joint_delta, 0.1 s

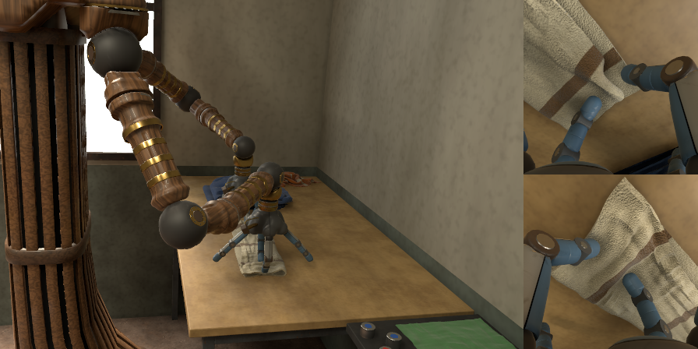R joints 65 39 -105 113 38 -98 -34, 515 -166 822, 0 0 -100, 9 100 0, 47, tips 0 -31 178, 146 0 157, 0 36 179, -146 0 157. L joints 55 67 -119 114 56 -76 70, 514 194 827, 0 0 -100, -100 0 0, 41, tips 0 30 179, 146 0 158, 0 -30 179, -146 0 157. Torso joints 453. Base. Camera 133 -1509 1484, 25 93 -26, 97 -24 7

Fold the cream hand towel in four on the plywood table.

R500500499497499501499493t500504500i500500500m500497500r500500500 L500500500500500500500499t500500500i499500500r500500500 B500500500
